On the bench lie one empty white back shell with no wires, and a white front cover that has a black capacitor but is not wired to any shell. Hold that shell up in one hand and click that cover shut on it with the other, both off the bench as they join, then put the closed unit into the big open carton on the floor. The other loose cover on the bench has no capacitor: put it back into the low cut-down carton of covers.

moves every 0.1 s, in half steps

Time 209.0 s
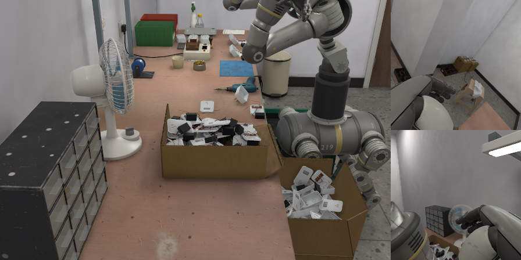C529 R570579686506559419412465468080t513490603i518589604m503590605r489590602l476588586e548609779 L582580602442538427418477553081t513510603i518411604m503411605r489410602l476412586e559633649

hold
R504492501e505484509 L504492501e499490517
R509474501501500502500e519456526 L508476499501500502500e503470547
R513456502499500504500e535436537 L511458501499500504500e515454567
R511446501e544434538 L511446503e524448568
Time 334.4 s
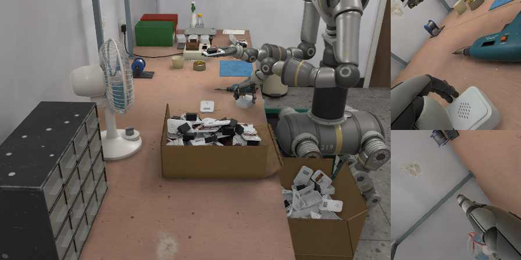C529 R525640719449417477419555478025t547587562i522621581m503629585r485622582l467603572e641666754 L556693667498600501587502450067t513500605i520421606m505421605r492466554l482467550e643646613

hold
Lt500497500i500504500m500505500
Lt500497500i500504500m500505500
Lm500505500
Lt500497500i500504500m500505500
Lt500497500i500504500m500501500
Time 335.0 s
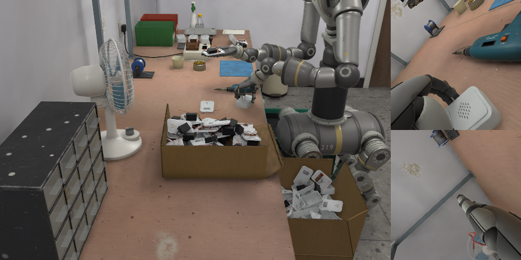C529 R525640719449417477419555478025t547587562i522621581m503629585r485622582l467603572e641666754 L556693667498600501587502450054t513495605i520429606m505429605r492466554l482467550e643646613

hold
Lt500501500i500499500
Lt500492500i500504500m500506499r500500501l500500499
Lt501482498i500509499m500510498r500499498l501500498
Lt501476497i499512499m500513498r500500498
Lr500500498l501500498
Lt501475496i499513498m499514497r500500498l501500498
Lr500500498
Lr500500498l500500498
Lt501475496i499511499r500500498l500500498
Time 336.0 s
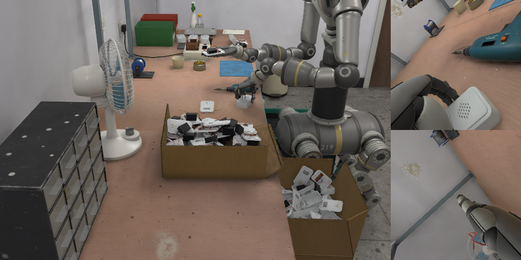C529 R525640719449417477419555478025t547587562i522621581m503629585r485622582l467603572e641666754 L556693667498600501587502450048t513493605i519432605m505432605r492466550l483467546e643646613

L504502499
L504498499m500512498r500499498l500500498
L500488500
L498478501
L494466502
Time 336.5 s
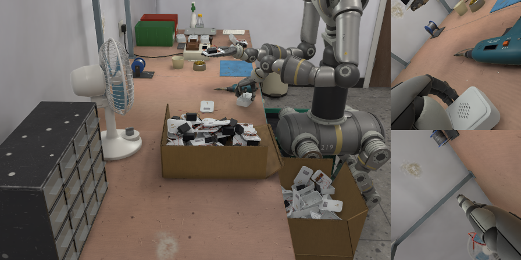C529 R525640719449417477419555478025t547587562i522621581m503629585r485622582l467603572e641666754 L556690667499600501587502450048t513492605i519432605m505432605r492465548l482467544e642645613

L492460502
L490456503
L491460505
L495470504
L496480501
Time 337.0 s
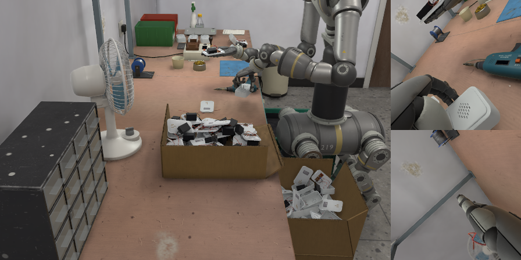C529 R525640719449417477419555478025t547587562i522621581m503629585r485622582l467603572e641666754 L554680668499600501587502450048t513492605i519432605m505432605r492465548l482467544e639643611

L498490501
hold
hold
L500498500
L496486499
L489470499
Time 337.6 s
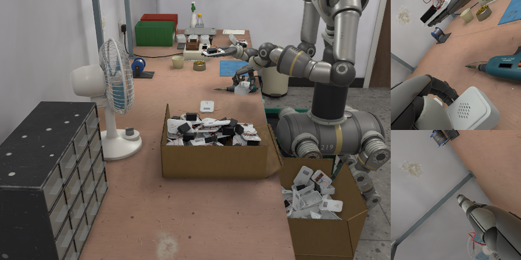C529 R525640719449417477419555478025t547587562i522621581m503629585r485622582l467603572e641666754 L553677668498600501587502450048t513492605i519432605m505432605r492465548l482467544e638643611

L484446501
L478426505500502500500
L473420515500508500500
L469422527503514501500
L465424543503520503500
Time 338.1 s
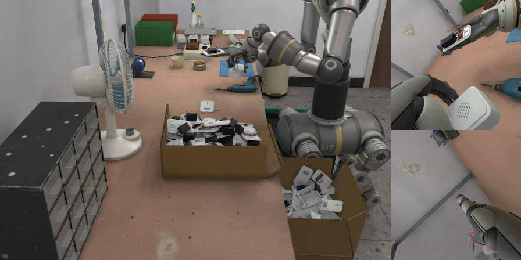C529 R525640719449417477419555478025t547587562i522621581m503629585r485622582l467603572e641666754 L546657673498600502583503444048t513492605i519432605m505432605r492465548l482467544e625639611

L465428553503526503500
L464432558503528503500
L464434558503528503500
L463442560504528505500t500476496i500511499m500513497r500499499l500499499
L460452565504526505500
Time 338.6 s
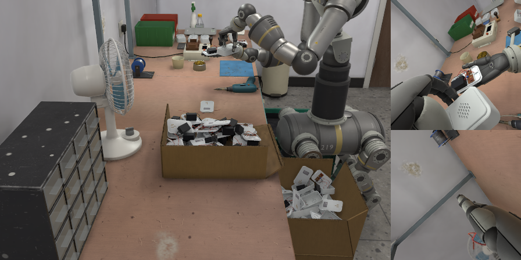C529 R525640719449417477419555478025t547587562i522621581m503629585r485622582l467603572e641666754 L535639689495600506564508424048t512492605i520432605m505432605r492464547l482467544e604635621

L458470572503526503500
L456486579503526503500
L456496579504524505500
L460498572504522505500
L469500554501518504500
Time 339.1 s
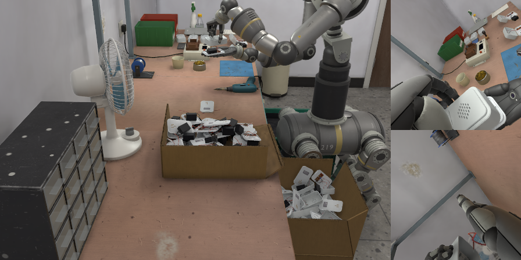C529 R525640719449417477419555478025t547587562i522621581m503629585r485622582l467603572e641666754 L524636710493599510545512411048t512492605i520432605m506432605r492464547l482466543e588631638

L480500536501512502500
L491500518
hold
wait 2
Lt502475496l500499500
hold
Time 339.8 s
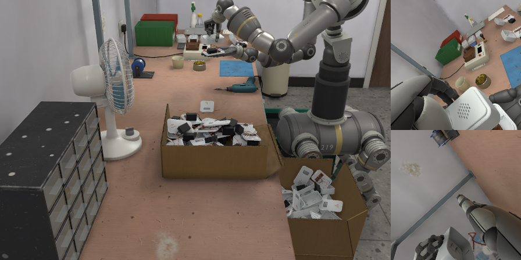C529 R525640719449417477419555478025t547587562i522621581m503629585r485622582l467603572e641666754 L522636713493599510542512410048t512492605i520432605m506432605r492464547l482466543e585630642

L502504499
L504508499499498503500
L504512499497496503500
L504516499496496501500
L504518499
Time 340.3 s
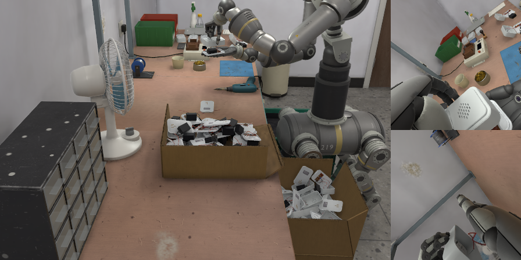C529 R525640719449417477419555478025t547587562i522621581m503629585r485622582l467603572e641666754 L523639713492599508544511411048t512492605i520432605m506432605r492464547l481465543e587631641

L502518499
L500516500501498502500
L500516500
L501512502t503475496
L498506501
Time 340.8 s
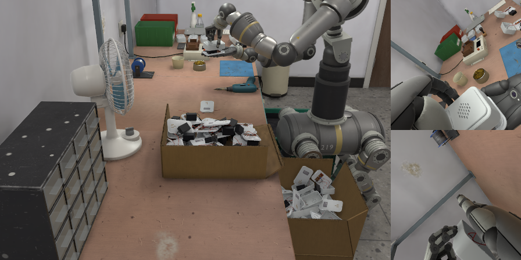C529 R525640719449417477419555478025t547587562i522621581m503629585r485622582l467603572e641666754 L523643713491599508544511411048t513492605i520432605m506432605r492464547l481465543e588633641

L500502500
hold
L500500500
hold
hold
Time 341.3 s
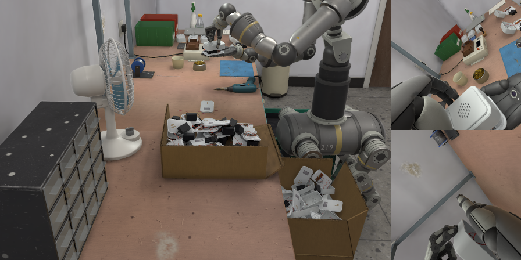C529 R525640719449417477419555478025t547587562i522621581m503629585r485622582l467603572e641666754 L523643713491599508544511411048t513492605i520432605m506432605r492464547l481465543e588633641

L500502500500502500500
L499504498500504500500
L499506498500504500500
L500508500
L500510500
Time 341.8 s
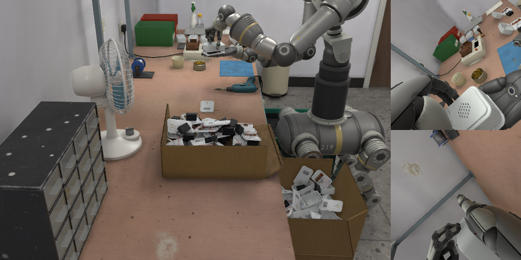C529 R525640719449417477419555478025t547587562i522621581m503629585r485622582l467603572e641666754 L523645713491599508542511410048t513492605i520432605m506432605r492464547l481465543e589634641

L500508500
L500506500
L500506500
hold
hold
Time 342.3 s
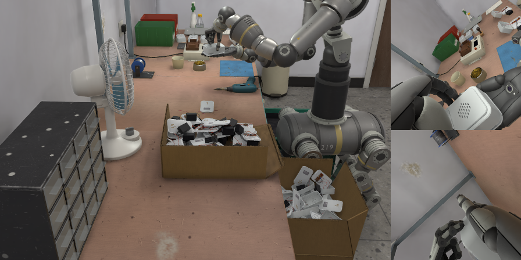C529 R525640719449417477419555478025t547587562i522621581m503629585r485622582l467603572e641666754 L522646713491599508542511410048t513492605i520432605m506432605r492464547l481465543e589634641

hold
L501500502501500502500
hold
L500502500
L500504500
hold
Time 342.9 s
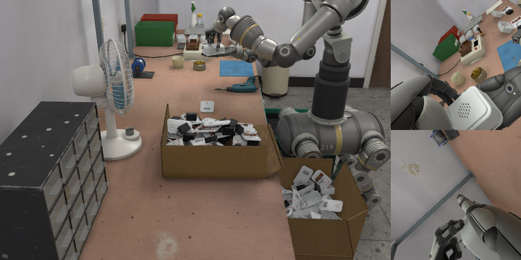C529 R525640719449417477419555478025t547587562i522621581m503629585r485622582l467603572e641666754 L522647713490599509542512410048t513492605i520432605m506432605r492464547l481465543e590635641

L500502500t500475496
L500504500
hold
L500504500
hold
